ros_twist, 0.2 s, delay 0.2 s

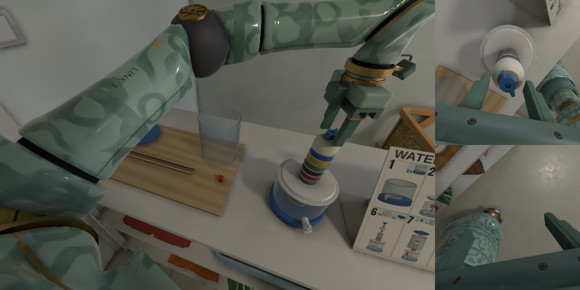R 297 -386 737, 0 0 -100, -13 -99 0, 110. L 561 26 1087, 1 0 -100, -82 -57 0, 52. Base. Head 36 42. Camera 151 49 1337, 60 44 -67, 59 -81 0

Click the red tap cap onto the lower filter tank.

right_twist: {linear: {x: 0.000, y: 0.000, z: 0.000}, angular: {x: 0.00, y: 0.00, z: 0.00}}
right_gripper: {position: 0.110}
left_twist: {linear: {x: 0.001, y: 0.004, z: 0.109}, angular: {x: 0.00, y: 0.00, z: 0.00}}
left_gripper: {position: 0.052}
cmd_vel: {linear: {x: 0.000, y: 0.000}, angular: {z: 0.00}}
head: {pan: 0.00, tilt: 0.00}
